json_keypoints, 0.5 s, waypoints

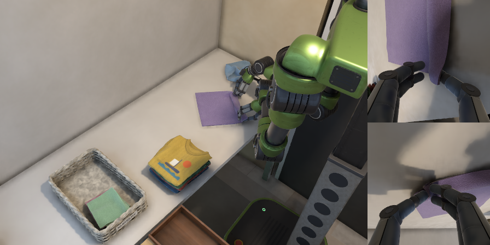R 523 -280 852, 26 38 -89, -69 72 11, 3, tips 0 -10 143, 12 10 145, -12 11 145. L 393 -142 851, 55 27 -79, -59 -54 -60, 14, tips 0 16 145, 12 -15 146, -12 -15 146. Base. Camera -140 978 2050, 44 -54 -72, -77 -64 1
{"right": {"points": [491.0, -326.2, 958.2, 530.5, -288.6, 850.7, 514.7, -272.0, 853.2], "thumb": [0.0, -9.9, 143.0], "index": [11.5, 10.1, 145.2], "middle": [-11.5, 10.5, 144.9]}, "left": {"points": [327.2, -175.1, 945.8, 383.1, -151.6, 840.9, 403.1, -133.1, 861.2], "thumb": [0.0, 16.2, 145.4], "index": [11.5, -14.9, 146.4], "middle": [-11.5, -14.8, 146.2]}, "base": [0.0, 0.0, 0.000]}

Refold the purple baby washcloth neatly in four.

{"right": {"points": [491.9, -325.6, 963.5, 534.5, -299.7, 852.0, 503.3, -266.6, 857.1], "thumb": [0.0, -22.5, 145.8], "index": [11.5, 21.3, 146.9], "middle": [-11.5, 21.7, 146.6]}, "left": {"points": [325.3, -171.4, 951.7, 374.0, -158.1, 840.5, 402.1, -131.8, 865.4], "thumb": [0.0, 21.6, 145.6], "index": [11.5, -21.9, 146.8], "middle": [-11.5, -22.0, 146.8]}, "base": [0.0, -0.1, 0.000]}
